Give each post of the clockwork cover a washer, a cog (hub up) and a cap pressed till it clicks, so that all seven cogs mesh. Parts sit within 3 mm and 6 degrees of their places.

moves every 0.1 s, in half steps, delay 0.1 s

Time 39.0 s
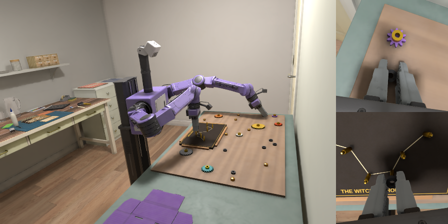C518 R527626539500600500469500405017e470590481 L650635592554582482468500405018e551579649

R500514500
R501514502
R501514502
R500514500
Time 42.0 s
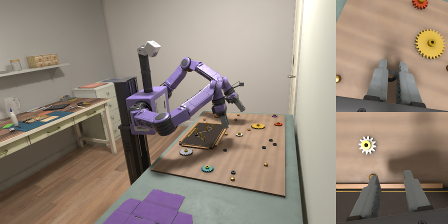C518 R570619524524597493469501405038e486593490 L607618582554582483469501405018e533545656

R631498451491500473500e555522545 L365502470e452466489
R634498453490500474500e554516549 L364502468e430456481
R634498453490500474500e554510554 L366502468
R634502453490500474500e557506561 L366502468
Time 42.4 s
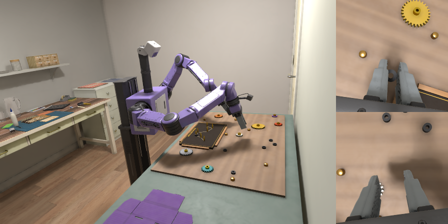C518 R592619517536593489470500405038e495596497 L585618577554583483469500405018e523537654

R631508451491500473500e555500566 L365504470
R628522453491500473500e552498572 L367510469e448480482
R617538457490500476500e549500573 L371518470e475492491
R589552469493500481500 L395528475e501504491
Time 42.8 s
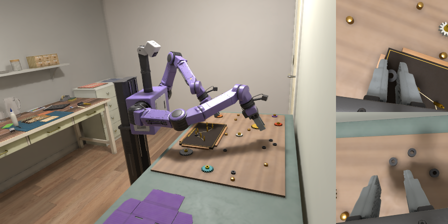C518 R612620509548587485469501405038e505596508 L563619572554582483469501405018e510531649

R558556479495500487500 L423532481e513508488
R530542488 L454526488e513508490
hold
R504510499
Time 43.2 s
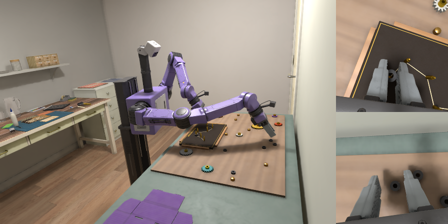C518 R622628506553583483470500405038e510597517 L551624569554583483469501405018e510532647

hold
hold
hold
R500502500 L500502500
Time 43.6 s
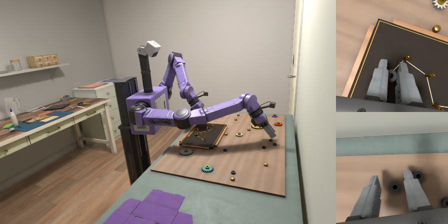C518 R622629506554583483470500405038e510598516 L551624568553583483469501405018e510532647

R500506500 L499506503e510504503
R500510500 L499510503e517506504
R500514500 L499512503e521508504
R500514500 L501514502e518508501
R500512500 L500514500e512506497
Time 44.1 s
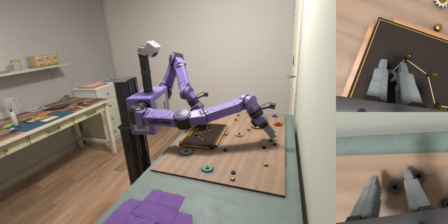C518 R622630506554583483470500405038e510599516 L551625569553583483469500405018e512533648

R500512500 L500514500
R500512500 L500514500
R500512500 L500514500
R500512500 L500514500
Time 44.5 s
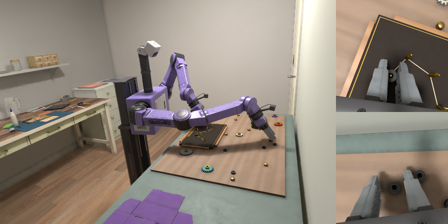C518 R622633506554583483470500405038e509600516 L551627569553583483469500405018e514534647

R500510500 L500514500
R499510498 L498514501
R499508498500500500462 L498514501
L500514500
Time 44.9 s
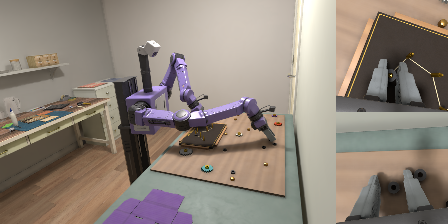C518 R622634506554583483470500405038e509600516 L551630569553583483469501405018e514534645

L500514500
L500512500
L500508500498500501510
hold
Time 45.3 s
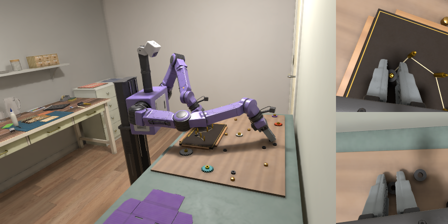C518 R622635505554583483470500405017e509600516 L551632569553583483469500405018e514535644

hold
hold
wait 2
R497468503 L500476500
R489436511 L501452502
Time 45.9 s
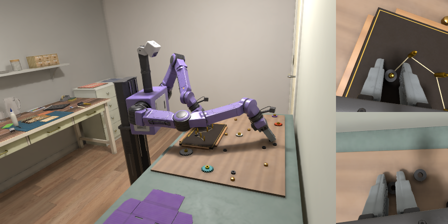C518 R622635505554583483470500405017e509601516 L551633569553583482469500405027e514535644

R468410528 L508430514501500504500
R442410549e468488448 L516428530504500509511
R417432568498500501500e456504434 L532444552507500519500
R403456580e452512433 L543466569508500525500
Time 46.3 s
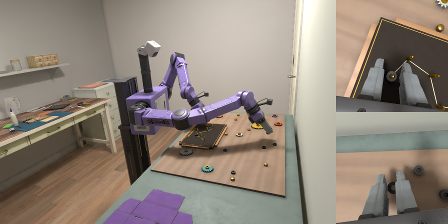C518 R618624509554582483469500405017e507597511 L552624571552584483469500405035e515533651

R393478588e452514440 L550486581510500530500
R388492592e452510446 L553496589510500530500
R387498593e461504457 L553500589511500532500
R387502593e464496463 L553502589511500532500
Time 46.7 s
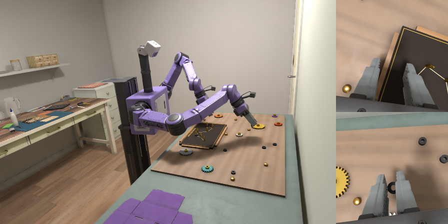C518 R602618523555582482469500405017e499599501 L559619583539591487469500405039e524536666

R388502592e472494473 L551504589511500532500
R388504592e478486478 L550508592510500530500
R387504593e483484483 L546514594512500530500
R387504593e489478489 L543520591512500530500e518524534
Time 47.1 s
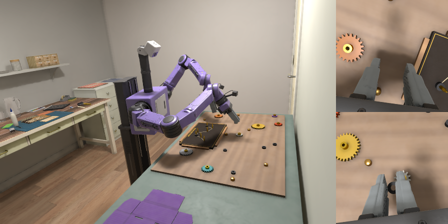C518 R584618537554582482469500405017e493598495 L568620597521597492469500405039e530543678

R388510592e496476495 L539534586512500530500e529540540
R393516588e500472500 L535548576509500527500
R411526573e503482503 L525556557506500519500
R434532555e507496506 L516552535504500511500
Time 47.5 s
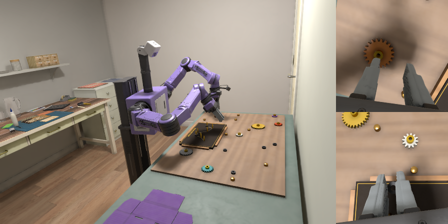C518 R566619552554582482469500405017e492595494 L574624611505600498468500405039e535549685

R461528533e507504506 L506536515
R480518515e503502503 L501518504
hold
hold
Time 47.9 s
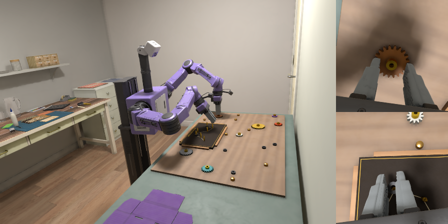C518 R558623559554582482469499405017e493594495 L576631616500600500468500405039e538553686

L501500502
hold
L500502500
R500504500 L500506500
R500510500 L500508500
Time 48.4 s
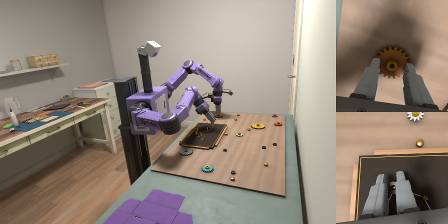C518 R557623559554583482469500405017e493594495 L576632616500600500468500405039e538553686

R500514500 L500510500
R499514498 L500512500
R499514498 L500512500
R500514500 L500512500
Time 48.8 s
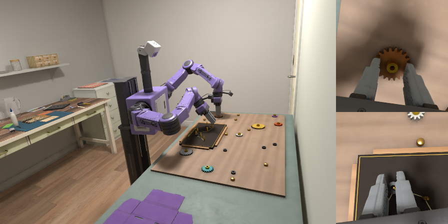C518 R557625559554583482469500405017e493595494 L576633616500600500468500405039e538554686

R498514501 L499510498
R500514500 L500508500500500500462
R500514500
R500514500 L500502500
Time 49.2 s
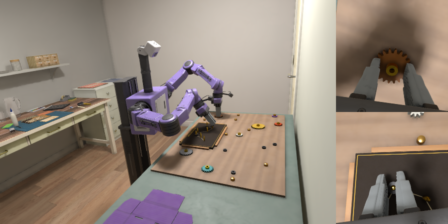C518 R557628559554583482469499405017e492596494 L576635616500600500468500405034e539554686

R498514501
R500514500
R500516500
R500514500
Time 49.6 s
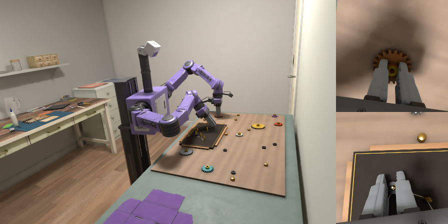C518 R557630559554582482469500405017e492597494 L576635616500600500468500405017e539554686

R500512500e501514502
R500508500502500499510
hold
hold
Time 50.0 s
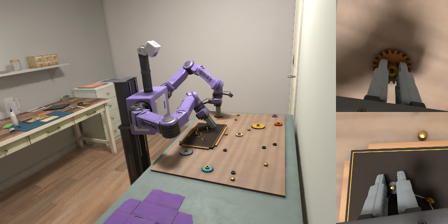C518 R557632559554583482469500405027e492599494 L576635616500600500468500405017e539554686

hold
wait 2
R500466500 L499478498
R505434496 L497454497
R526420474e499466498 L490432485e487484499
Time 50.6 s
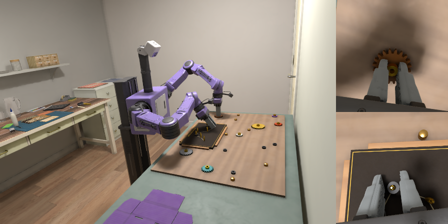C518 R557631559554583483469500405027e492599494 L576635616500600500468500405017e539554686

R552430447499500498511e493486494 L480424471500502500500e481472484
R576454420e491510493 L470432452500504500500
R591476405499500498500e491520493 L463446435501506502500
R597488398e493522494 L457464425501506502500
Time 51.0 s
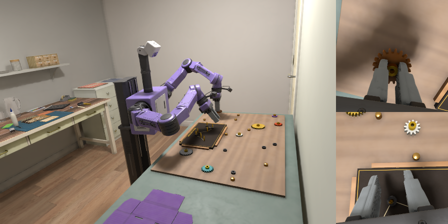C518 R564620553554582483469500405038e491595493 L574623612500600500468500405017e536550684

R599496398499500496500e497524499 L453476420500506500500
R601498397e503520503 L449488417498506501500
R600500395499500496500e510518509 L447492416498506501500
R600500395499500496500e517514515 L447498416498508501500
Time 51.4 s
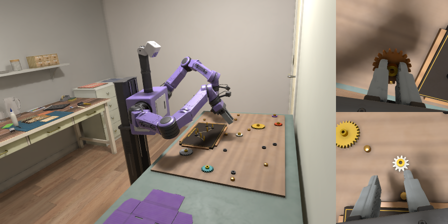C518 R580618537554582483469500405038e491599493 L567618599500600500465500407017e535546675

R598500396e523510521 L449500415500508500500
R599502398498500494500e527504524 L449504415500508500500
R599502398e534500532 L447506418500508500500
R601502397e540492540 L447510418
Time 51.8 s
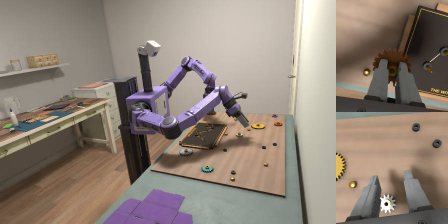C518 R596618520555582482469500405038e494601496 L558618586500600501460501408017e534545663

R600506400e549486553 L451516421498506501500
R597522403498500494500e552490561 L461524436498506501500
R589540410 L473528455
R567556432 L483522474
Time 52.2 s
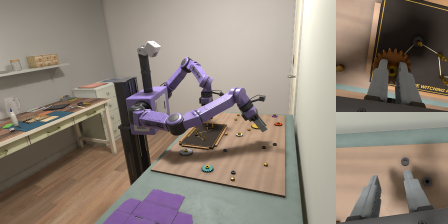C518 R612620503556581482470501405038e502599504 L550621573500600501457500410017e533546652

R543558457
R521542478
hold
R503508497
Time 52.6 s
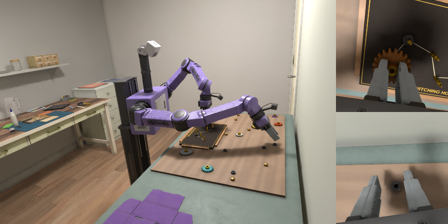C518 R621628494557580482470500405038e507598512 L548624569500600500456500410017e533547649

hold
hold
hold
R500502500 L501502502
R500506500 L501506502500502500500
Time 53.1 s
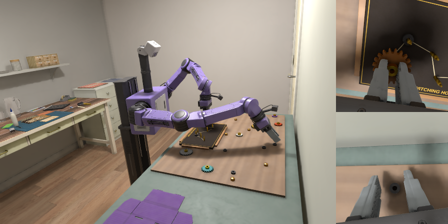C518 R622629494558580482469500405038e507599512 L548624569500600500456500410017e533547649

R500510500 L501510502
R500512500 L500512500
R500512500 L500512500
R498512501 L500512500
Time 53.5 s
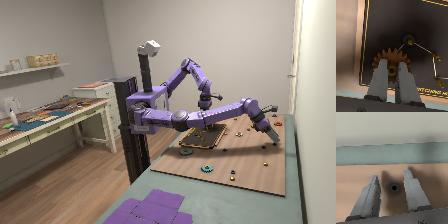C518 R622631494558580482469500405038e507599512 L548625570499600500456500410017e533547649

R498512501 L500512500
R500512500 L500512500
R500512500 L500512500
R500512500 L500512500
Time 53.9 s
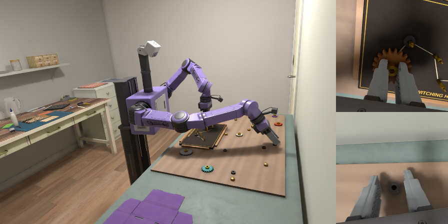C518 R621633494558580481469500405038e507600512 L548627570500600500456500410017e534548649

R500512500 L498512501
R500510500 L498512501
R500508500500500500462 L500512500
L500510500
